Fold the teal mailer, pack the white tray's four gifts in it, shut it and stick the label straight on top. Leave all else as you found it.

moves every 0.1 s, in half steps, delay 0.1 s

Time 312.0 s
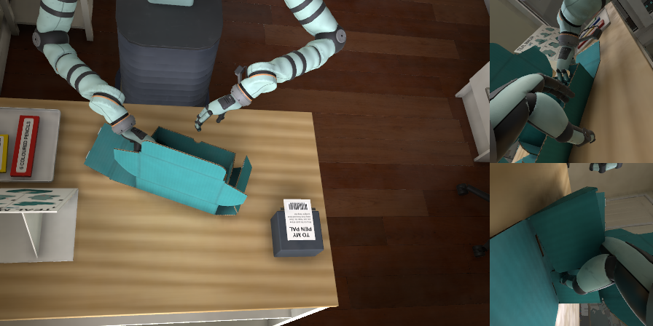C563 R494800382509578438594473479000t512534603i518543604m503544606e421783466 L536788413479596482581528552058t513496605i518425606m503424605e619758478

L559488489515474520500t500497500i500501500m500502500
L561492486512474520500t500505500m500502500
L564496482509474520500
L565500481506474521500
Rt507521490m502485490 L563504480503472521500
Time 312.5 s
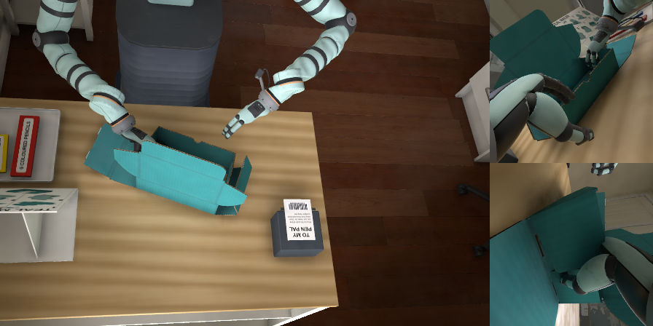C563 R494800382509578438594473479000t512534603i518543604m503544606e421783466 L553786409463592486559534574054t513494605i518427606m503426605e626753489

L565508478502472523500
L566510477501472521500
L567510475501472521500
L561510470501474521500
L542510452499476520500
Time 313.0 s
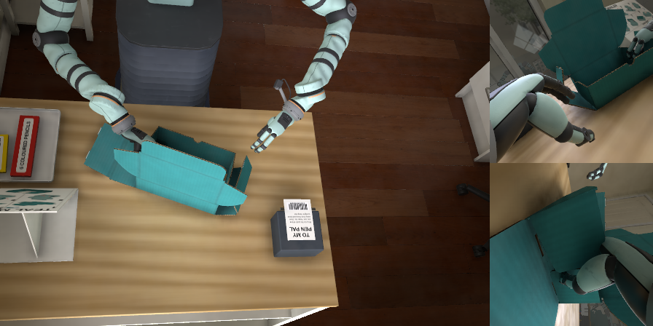C563 R494800382508578438594473479000t513534603i518543604m503544606e421783466 L572788402449583477529542586056t513495605i518427606m503426605e627753499

L518510434499480514500
L493508424498488509500
L475504420498494506500
Rm501484489 L468502419497496503500
L467504421497496500500
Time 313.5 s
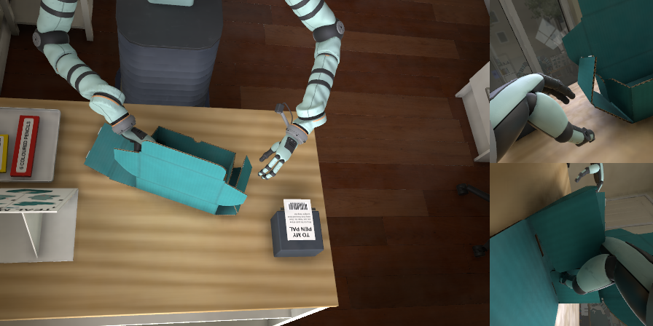C563 R494800382508578438594473478000t513534603i518543604m503544606e421783466 L573791382443576469512545588056t513495605i518427606m503426605e620762488

L467504421497496500500
L469502425
L477498455499498502500
L490496487
hold
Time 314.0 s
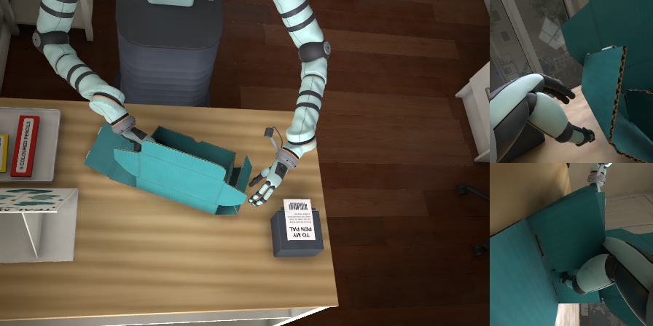C563 R494800382508578438594473479000t513534603i518543604m504544606e421783467 L567792365442574467509546588056t513495605i518427606m503426605e609766471

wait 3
L497496500
hold
L497496500
hold
hold
R499508502496502502500t507519492i498487494m501485489
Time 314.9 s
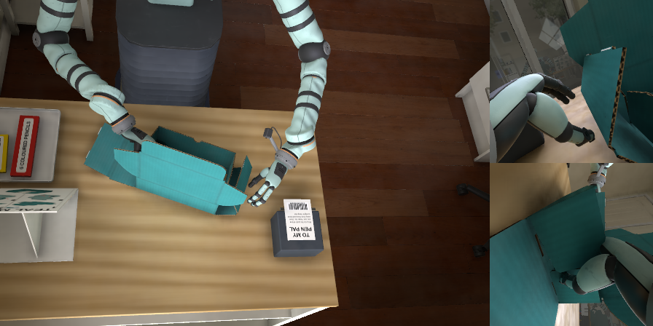C563 R494800382508578438594473479000t513534603i518543604m504544606e421783466 L566792364442575466509547588056t513495605i518427606m503426605e609765470

R500512503493502502500t506515494i498489495m501486490
R500514503490502502500t506513495i498491496m501487492
R499516502490502502500t502516493i499490495m501493496
R499518502492502504500t502515494m501493497
Rt502513495i500491496m501493497
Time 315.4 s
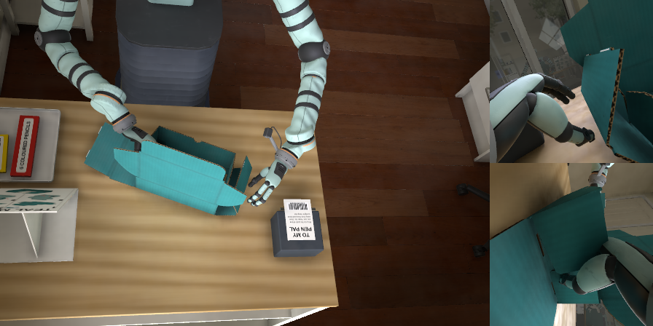C563 R494800382508575435594472478000t513534603i517544605m503544606e422784468 L566792365442574466509547588056t513495605i518427606m503426605e608766470

Rt502512495
Ri500491496m500493496
Rt502511496
hold
Rt502514495i499489496m501492496 L502496507
R497516500495500503500t504522489i498484492m502489494 L516494544501502496500
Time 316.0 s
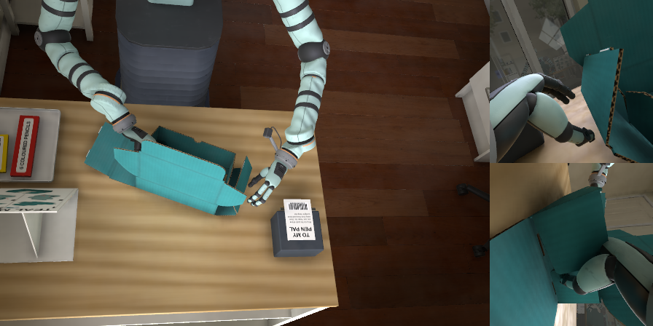C563 R494800382507576435594472478000t512534603i518544605m502545606e422784468 L566792365442575466509547588056t513495605i518427606m503426605e608766470

R497514500496500502500t504523488i498483491e507506511 L532490581502506494500
R497512500496500502500t504524488i498482491m500488493 L539488597501506496500
R496510502499500502500t504523488 L537488600501508496500
R494508501500500500500 L524488600502510491500
R494506501502500501500 L509488596502514488500
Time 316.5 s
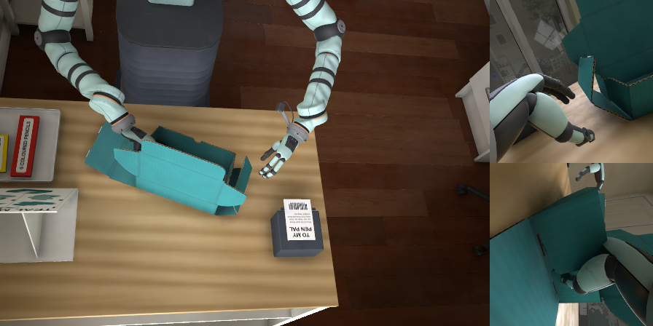C563 R493800382509578437594472478000t512535603i517544605m507545606e421784468 L576790390446579470517545588056t513495605i518427606m503426605e623760493

R493504499502500501500 L477486575503522484500
R493504499502498501500 L448486551501528480500
L435486538501530477500
R496504499500500500500 L432486532499530476500
L431488531498530477500
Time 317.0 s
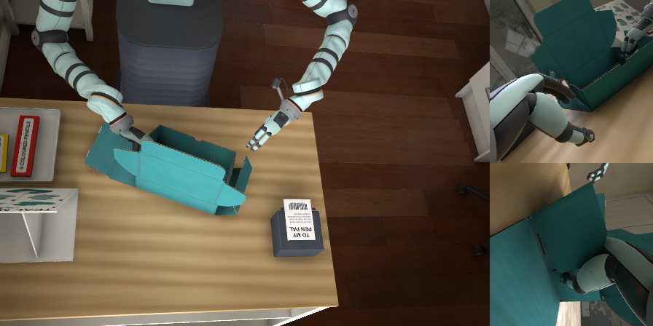C563 R493800383509579439594473479000t512535603i517544605m507545606e420783467 L566787404455587481542539582056t513495605i518427606m503426605e628753497

L432488529498530477500
L436492525495530478500
L438498522491530480500
L444502518488530483500e481518466
L446504515487530484500e478520467
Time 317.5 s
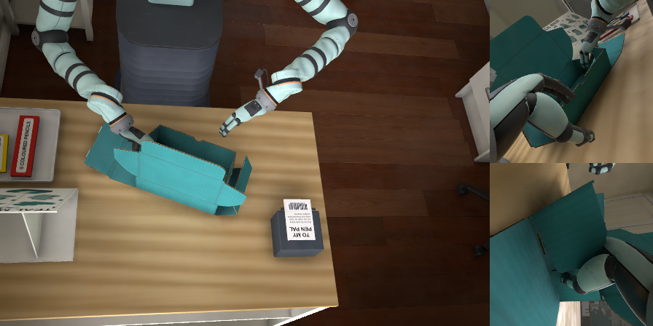C563 R493800383509579439594472479000t512535603i517544605m507545606e420783467 L549787411470594486571532563056t513495605i518427606m503426605e626751487

L447508514486530483500e478518467
L449510512486530483500
L451508512484528484500
L451508512484528484500
L451510512484528484500
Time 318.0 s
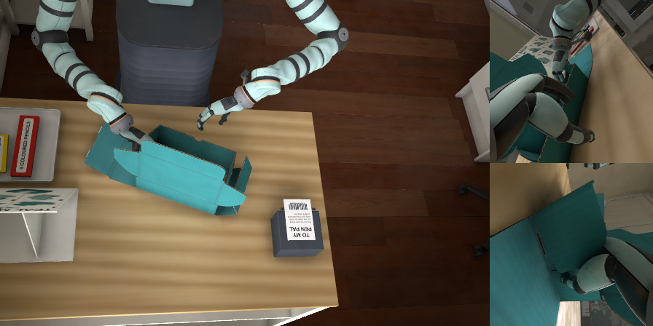C563 R493800383509579439594472479000t512535603i517544605m507545606e420783467 L535790414480596479589526536056t513495605i518427606m503426605e621756478

L451510512484530484500
L451510512484530484500
L450508508486526486500
L451506493490520490500
L455502479495512493500
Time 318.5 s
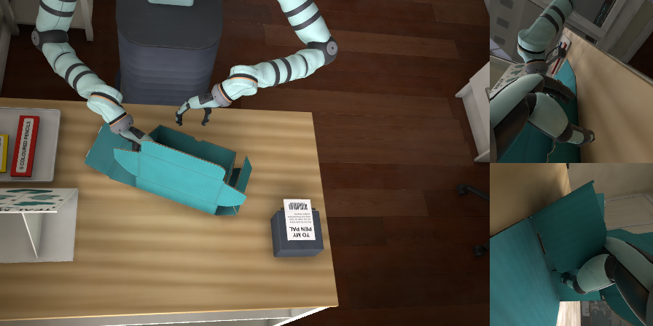C563 R493800383509579439594472479000t512535603i517544605m507545606e420783467 L522793416487594469598516508056t513495605i518427606m503426605e613760468

L473498483497504497500
hold
L499498502
hold
hold
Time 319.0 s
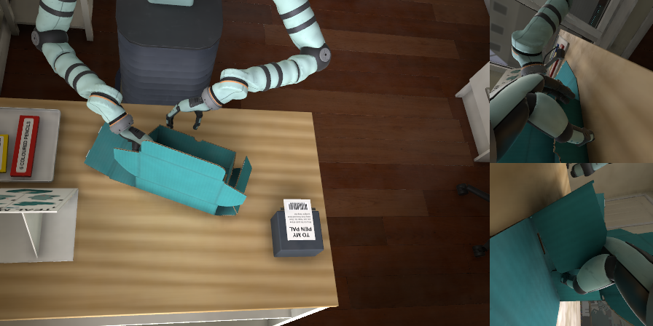C563 R493800383509578439594472479000t512535603i517544605m507545606e420783467 L517793413488594468599514504056t513495605i518427606m503426605e607761463

hold
hold
L502500501
hold
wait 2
L478496492
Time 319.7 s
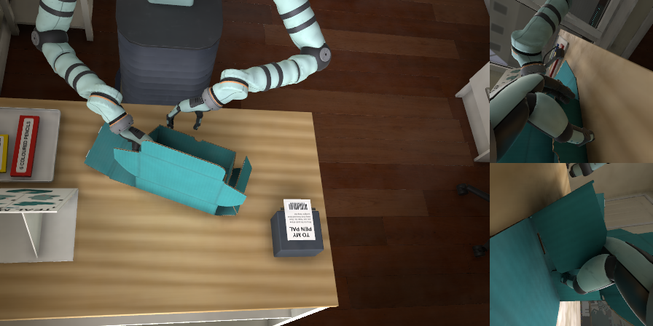C563 R493800383509578439594472479000t512535603i517544605m507545606e420783467 L517794413488594468599514504056t513495605i518427606m503426605e608761463

L461494484501498498500
L470494483
L487492484
L495492488
Rt506524488m497487493 L498494490e491504498
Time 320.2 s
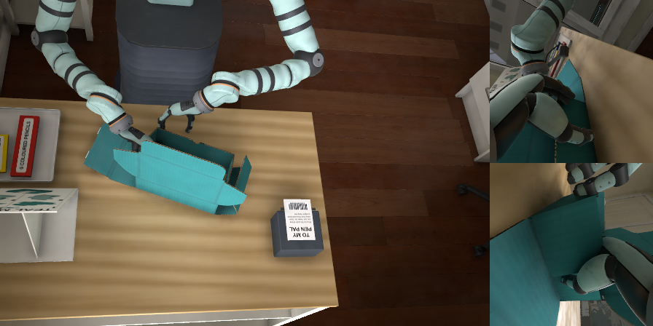C563 R492800382509578439594472479000t511535603i517544605m507545606e420783467 L512793409489594469599513505055t513495605i518427606m504428605e602761458

L496496492e493506499
L498496493
L498496496m499498501
hold
Lm498497500
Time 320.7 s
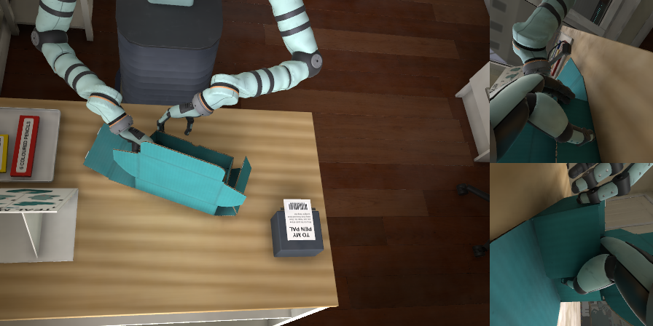C563 R492800382509578439594472479000t510535603i516544605m502545606e420783467 L511792407489594469599513505055t513495605i518427606m504428606e601762457

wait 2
R503502500 L498498496m498497500
R506502499
R507502501 L498496496m498496500
hold
R503502503
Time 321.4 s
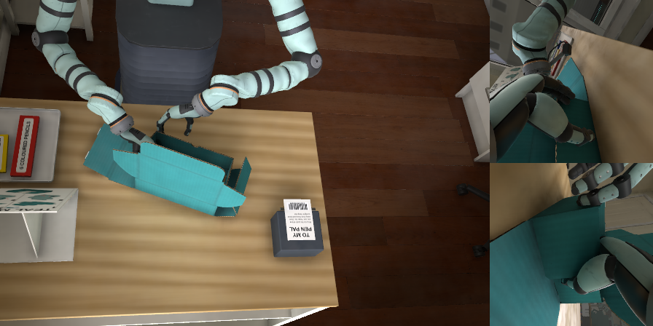C563 R493800382509578439594472479000t510535603i516544605m502544606e421783467 L511792406489594469599513505055t513495605i518427606m504428605e601762457

R503502503
Lm497494500
hold
Rt506521489i500484492m502488493
R503504503t505516493i500488495m502490495 Lm497493500
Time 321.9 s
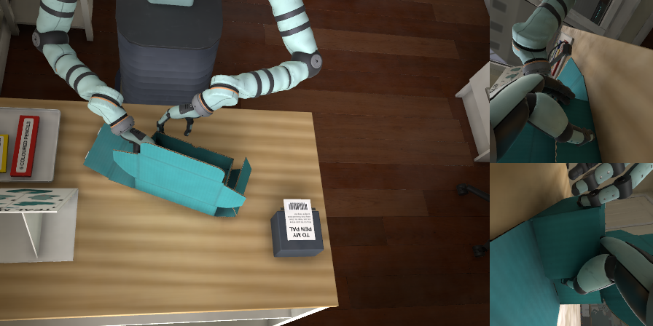C563 R493800382510578439594472479000t510535603i516544605m502544606e421783466 L511792406489594468599513505055t513495605i518427606m504428605e601762457

R503506503499502502500t504513495i500490496m500492496
R505508504497502503500t504511496i500492497m498494497
R505510504497502503500t504509497i501493497
R503512503496502502500t504507498i501494498m501494497 Lm498493499
Lm499494499
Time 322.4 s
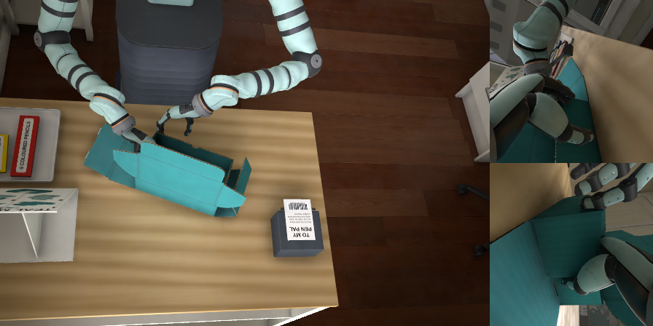C563 R494800382508577437594473479000t509534603i517544605m503544606e422784467 L511792406489594468599513505056t513495605i518427606m503426605e600762457

R502510501499500502500t505506498
R502510501499500502500t505506499i499495498m501495498 Lm499496500
R500510503t505505499
Rm500496498 Lm500498501
R500510503499500502500i500496498
hold
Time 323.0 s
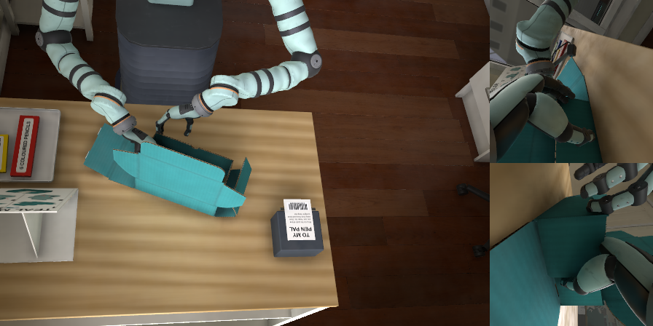C563 R494801382508576435594472479000t510533604i517544605m504544606e422784468 L511792406489594468599513505057t513495605i518427606m503424605e600762457

Lm500499500
hold
Rt505509497i499495498m500495498 Lm499500500
R500508503496502502500t506518493i499489495m501492496 Lm500501500
R500508503493502502500t508526487i499483492m501489494
R500508503492502504500t507527486i499483491
Rt507526486i499483491 Lm500501500
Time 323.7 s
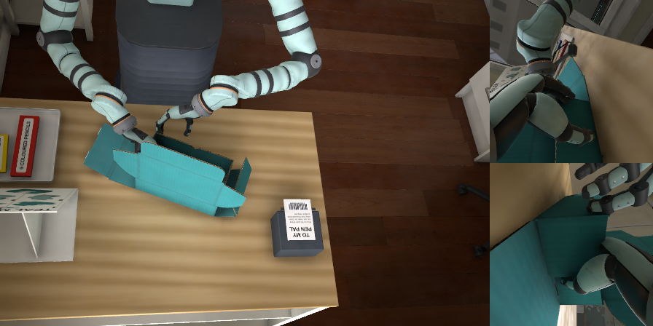C563 R494801382506575434594473478000t510534603i517544605m505544606e423785469 L511792406489594468599513505056t513495605i518427606m503425605e600762457

R500510503493500502500
Rt507525487
Rt506524487m499488493 Lm500501501
Lm500501500
L500498503m500501500
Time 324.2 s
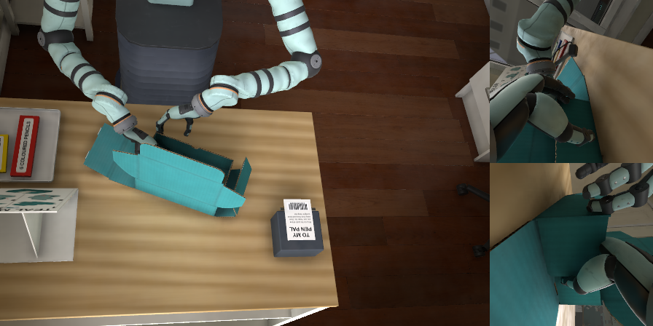C563 R494801382506574433594472478000t510534603i517543605m507544606e423785469 L511792406489594468599513505056t513495605i518427606m503426606e600762457

L501498506
L502498510
L505498512
L506498515
L505496519
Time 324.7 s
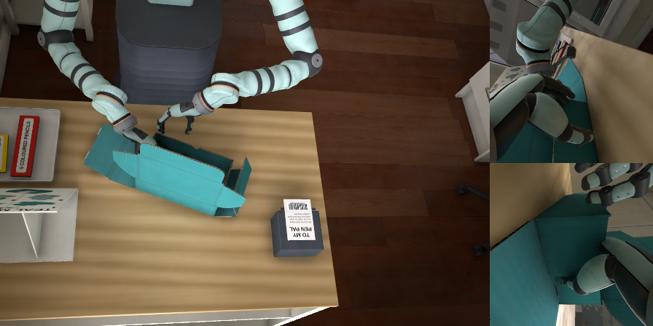C563 R494801382506574433593472478000t510534603i517543605m507544606e423785470 L512792408489594468599513505056t513495605i518427606m503426605e601762458

L506498521
L504498514
hold
hold
hold
L526492500506488508500
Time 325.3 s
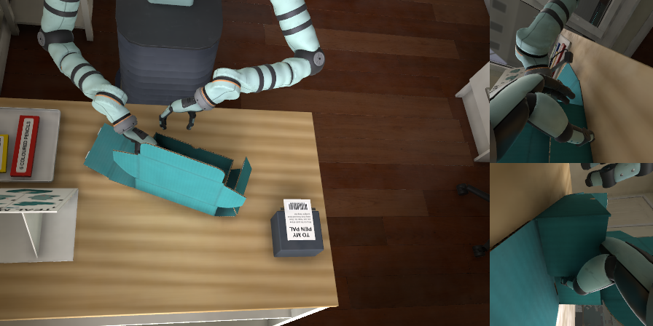C563 R494801382506574433593472478000t510534603i517543605m507544606e423785470 L513792411489594468599513505056t513495605i518427606m503426605e603762460

L551488498514474514500
L561488498516472516500
L561488498516472516500
L558488499516470516500
L558488499516470516500
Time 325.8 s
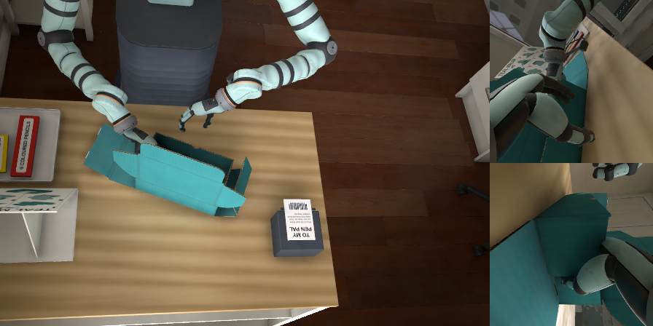C563 R494801382506574433593472478000t510534603i517543605m507544606e423785469 L526790411483596477592524530056t513495605i518427606m503426605e612760469

L559488497514472517500e533490545
L559488497514472517500e530488545
L559488497516472516500e528484544
L559488497516472516500
L562492494514472517500
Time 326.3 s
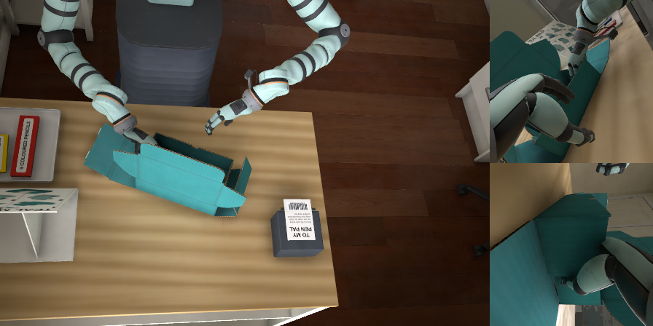C563 R494801382506574433594472478000t510534603i517543605m507544606e423785469 L543787411472595486575531558056t513495605i518427606m503426605e622756481

L563496490510470519500
L562500484508470519500
L563502480506472521500
L566506477502472523500
L566508474501472521500
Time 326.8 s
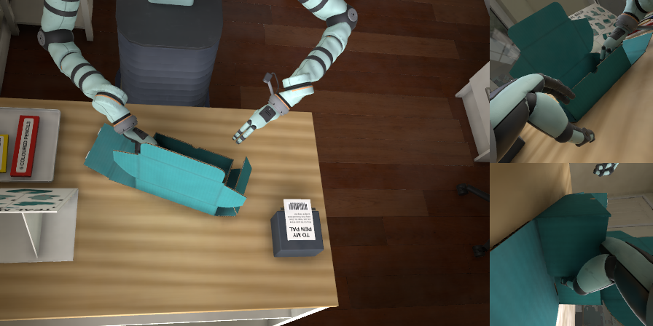C563 R494801382506574433594472478000t510534603i517543605m507544606e423785469 L560786406458589485549537579056t513495605i518427606m503426605e627752493

L564510470501472521500
L559510466499472523500
L543510450499474520500
L523510434500480516500
L495508424500488510500
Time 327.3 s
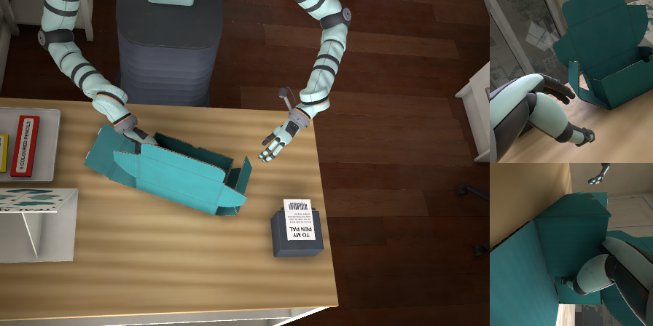C563 R494801382506574433594472478000t510534603i517543605m507544606e423785469 L575789395445579473520544588056t513495605i518427606m503426605e625758497

L474506419498492506500
L466504418497494503500
L464504418497496500500
L464504418497498500500
L466502425496498502500
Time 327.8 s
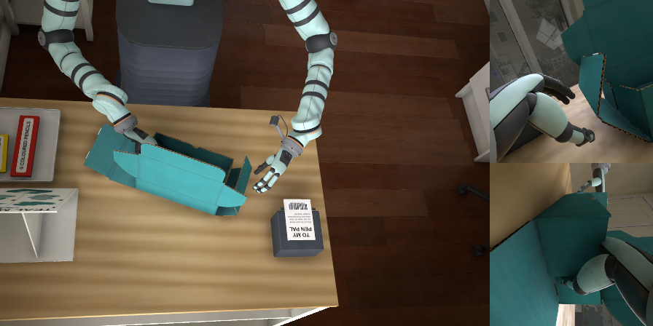C563 R494801382506574433594472478000t510534603i517543605m507544606e423785470 L569792372443576468512546588056t513495605i518427606m503426605e614764479

L476500454
L489498485
L496496499
hold
hold
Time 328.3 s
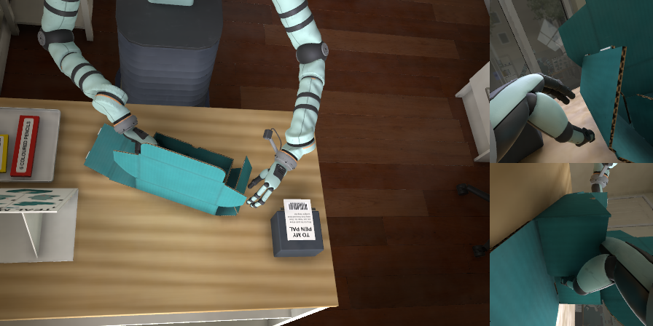C563 R494801382506574433594472478000t510534603i517543605m507544606e423785470 L566792364442575467511547587056t513495605i518427606m503426605e607766469

hold
L486498504500498500500
L475500508
L474492510497500497500
L477484509492504494500
L478480511486510491500
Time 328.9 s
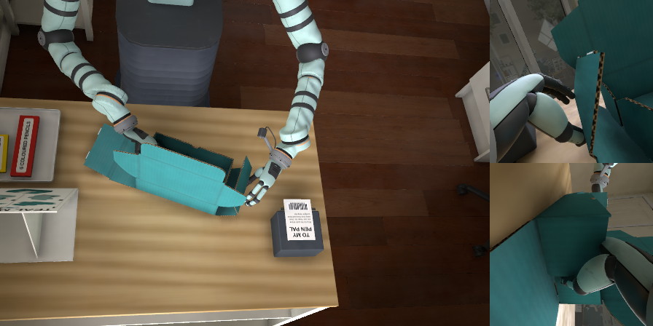C563 R494801382506574433594472478000t510534603i517543605m507544606e423785470 L562792365443575466510548587056t513495605i518427606m503426605e608766470

L478480511482514490500
L477482509482518490500
L475482511481522492500
L477484512478522492500
L476486514477522494500
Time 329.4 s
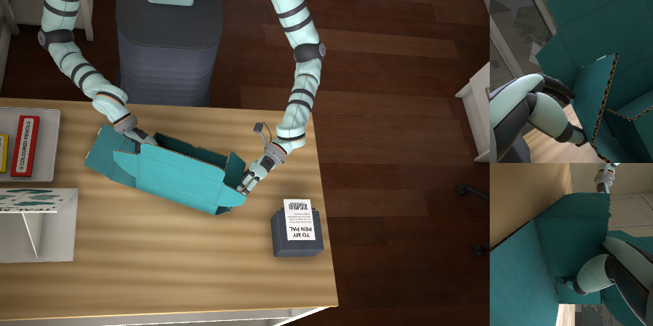C563 R494801382506574433594472478000t510534603i517543605m507544606e423785470 L556787367444574462527559576056t513495605i518427606m503426605e605768471

L476488514479524493500
L474488512482526493500
L478492511485528493500
L481496510489530491500
L485496509493534489500
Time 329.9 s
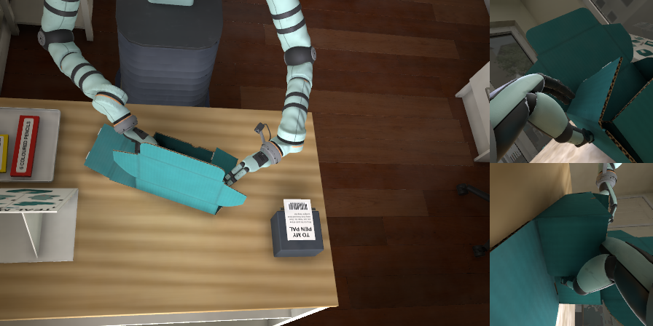C563 R494801382506574433594472478000t511534603i517543605m507544606e423785470 L549785370440571462547569554056t512495605i518427606m503426605e599772469

L491496505495534491500
L493498505496534489500t502499500
L493500505496534486500
L492500506496534486500t503499500
L494500508497530487500
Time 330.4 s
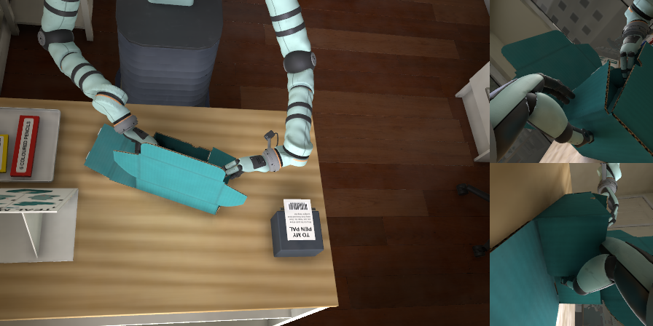C563 R494801382506574433594472478000t511534603i517543605m507544606e423785470 L547785372438575478569566531056t512495604i518427606m503426605e597766459

L496500505499518492500
hold
hold
hold
L495504503502504488500
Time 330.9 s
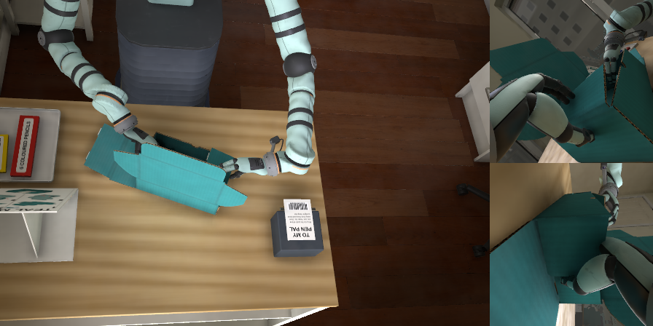C563 R494801382506574433594472478000t510534603i517543605m507544606e423785470 L546786373440579485576562519056t513495604i518427606m503426605e595762453

L493510505503506477500
L493510505504506473500
L493510505506506474500t501499500
L496506505
R499510502 L497500503501500496500
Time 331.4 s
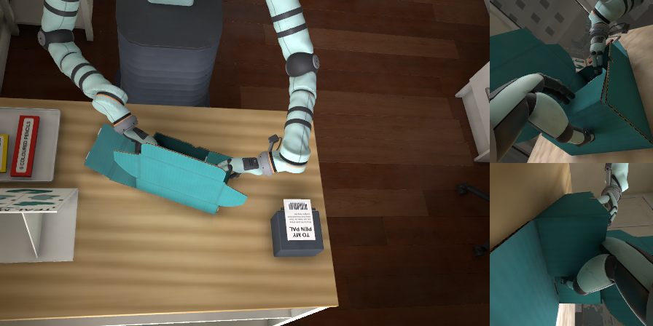C563 R494801382506574433594472478000t510534603i517543605m507544606e423785470 L545789374455589491587546517056t513495604i518427606m503426605e596758451

hold
hold
Lt500499500
L499500502500502497500i500502500
L497504497499508489500i500504500
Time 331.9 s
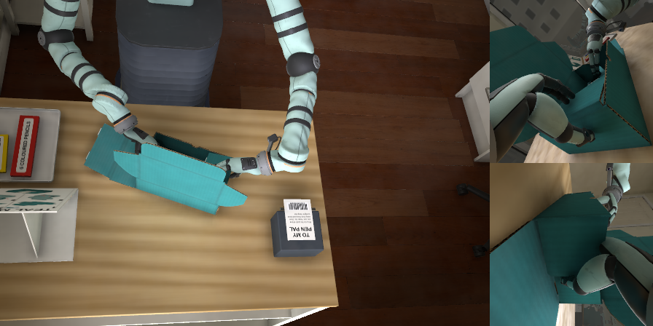C563 R494801382506574433594472478000t510534603i517543605m507544606e423785470 L545789375457590492588544517056t513495604i518427606m503426605e597758451

L494508495498514480500
L491508495499516476500i500504500
L491508495498516477500t500492500i500504500m500502500
L494508495495516481500
L497510497494516485500t500492500i500503500m500503500
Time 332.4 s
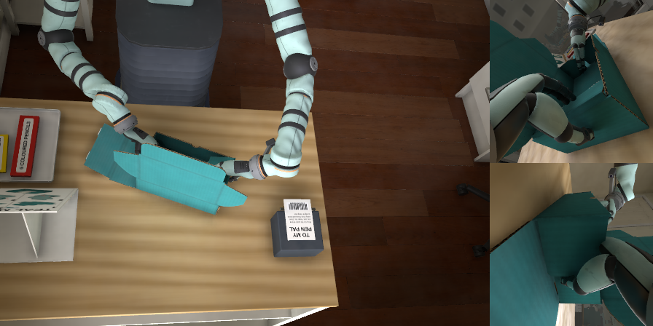C563 R494801382506574433594472478000t510534603i517543605m507544606e423785470 L544793373475597494597525502048t513491604i518433605m503428605e592753444

R499510502496500502500 L497510497495516488500t500493500i500504500m500504500
L497510495495518488500t500493499i500505499
L497514495492522488500t500492499i500505499m500504499
L497516495489526485500t500491499i500505499m500504499
L498518496490524484500t500490499i500505499m500504499
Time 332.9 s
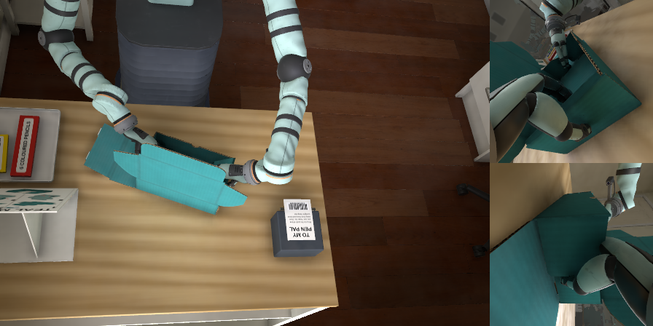C563 R494801382506574433593472478000t510534603i517543605m507544606e423785470 L544796372484598492598515484038t513486604i518437605m503433605e587750440

L499516494490518487500t500489499i500506500m500504500
L501512496493510489500t500489499i500506500m500504500
L503510500496502492500t500488498i500506499m500504500
L503506500500500497500t500488498i500507499m500505500
L503502500502500504500t500487497i500507498m500505499
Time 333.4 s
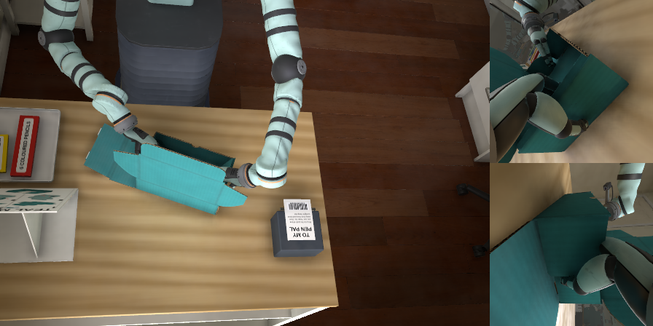C563 R494801382506574433593472478000t510534603i517543605m507544606e423785470 L546800370493599487596503473024t513479604i518445604m504439604e583748437

L503500500502500510500t501487497i500507499m500505499
L503498500503500513500t501487496i500507498m500504499
L503498500504500514500t501487496i500507498m500504499
L504496501504500517500t501486496i499508498m500504500
L504496501504500517500t501487496i499509497
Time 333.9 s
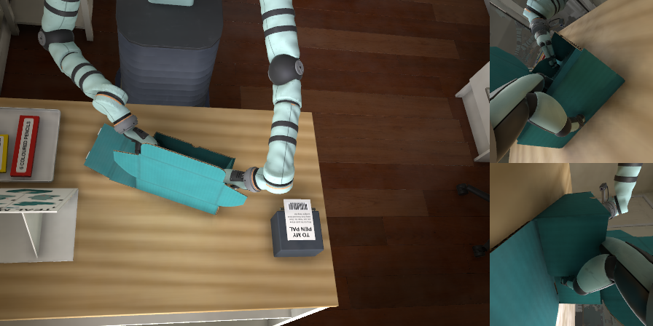C563 R494801382506574433593472478000t510534603i517543605m507544606e423785470 L547800370483598491595514472011t513471602i518449604m504446603e580746435

L502496501504500514500t501487496i499511497m500504500
L500496503t501486495i500513495m500504499e483486489
Lt502485495i500514495m500505499e498498499
Lt502483493i499515494m500505498
Lt502482493m500505498
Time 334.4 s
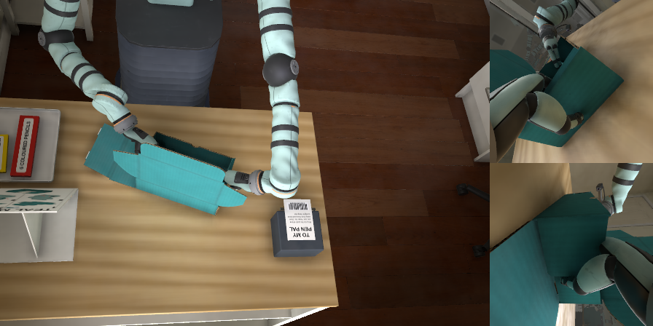C563 R494801382506574433593472478000t510534603i517543605m507544606e423786470 L548800369476597493594522473005t513468602i518451604m503449604e575742432

Lt502484494m500505498
hold
L497496503497500503500t503479491i500518492m501507497
L499496504495498509500t504478490
L502494507492498516500t504477489i499519491m500508497
L502496507489496520500t503475488
